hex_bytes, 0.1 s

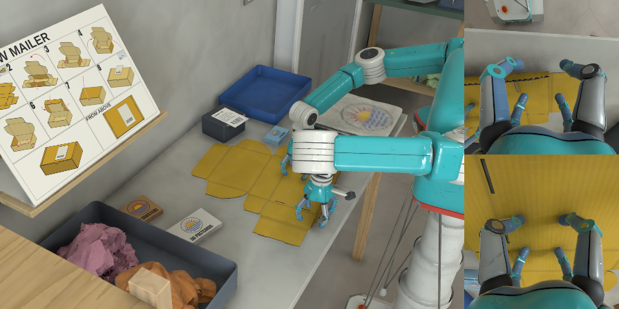R 225 1053 1355, -1 100 0, -93 -1 -36, 70, tips 0 -42 123, 42 0 123, 0 42 123, -41 0 123. L 246 1015 1098, -2 100 0, 30 0 -95, 75, tips 0 44 123, 44 0 123, 0 -44 123, -44 0 123. Base. Camera 1868, 1 59 81, 100 -1 0

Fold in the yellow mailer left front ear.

8008008008008008006E08008008008008008008008008008008008007EB82E8067F17F4811663800800800800800800800800800800800800800800800
